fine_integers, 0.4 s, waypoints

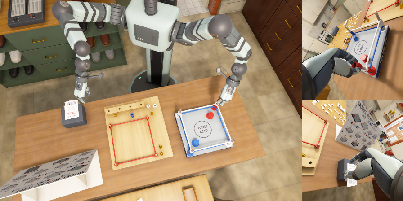R 562 -168 194, 0 0 -100, 100 -1 0, 18, tips 12 18 104, 13 61 105, 5 36 62, -8 34 55. L 300 496 150, 0 -3 -100, -100 -4 0, 14, tips 13 -26 104, 19 -53 105, 5 -52 105, -8 -36 47. Base. Camera 837 313 1137, -37 -15 -92, -36 93 -1
56204,-16842,19365,22281,22122,47,1825,1249,1756,10427,1273,6088,10537,513,3594,6188,-831,3411,5520,30004,49601,14999,22473,-21655,363,1381,1306,-2602,10439,1949,-5258,10539,546,-5227,10463,-825,-3581,4679,0,0,0

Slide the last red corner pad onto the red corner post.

56172,-16828,19376,22280,22120,62,1880,1262,1744,10429,1266,6069,10535,501,3598,6220,-830,3352,5448,29963,49616,12212,22470,-21663,366,36,1306,-3602,10139,1837,-4568,10337,539,-4980,10343,-821,-3538,4713,2,1,-2
